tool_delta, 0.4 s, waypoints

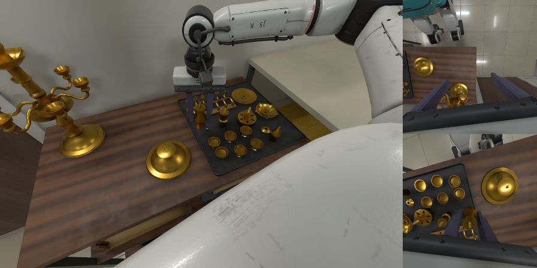R -4 378 367, 0 100 0, -100 0 -1, 41. L -422 153 109, 0 100 0, -85 0 -53, 128. Base. Head -32 52. Camera 476, 0 78 62, 100 0 0

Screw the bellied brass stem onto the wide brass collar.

R554559468500500401490 L500501500 B500500500 E500500
